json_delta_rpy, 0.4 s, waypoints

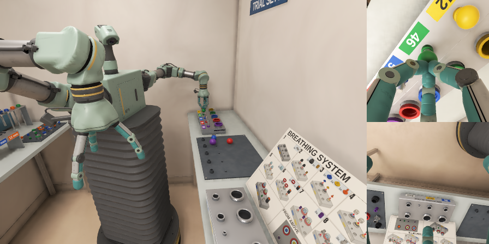R 329 -465 336, 0 0 -100, 0 100 0, 142, tips 0 -82 147, 71 41 147, -71 41 147. L 317 638 99, 1 1 -100, 0 100 1, 0, tips 0 8 148, 7 -3 146, -6 -2 147. Base. Camera 635 -763 583, -31 87 -39, 95 31 -5

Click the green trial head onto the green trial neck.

{"right": {"position": {"x": 1.7, "y": 4.2, "z": 1.4}, "rotation": {"roll": -0.1, "pitch": 0.1, "yaw": 0.0}}, "left": {"position": {"x": 2.7, "y": -7.4, "z": 10.6}, "rotation": {"roll": -0.3, "pitch": 0.9, "yaw": -0.2}, "grip": 0.26, "thumb": {"thumb_x": 0.0, "thumb_y": 20.4, "thumb_z": -0.6}, "index": {"index_x": 17.7, "index_y": -11.8, "index_z": 1.0}, "middle": {"middle_x": -18.1, "middle_y": -12.3, "middle_z": -0.2}}}
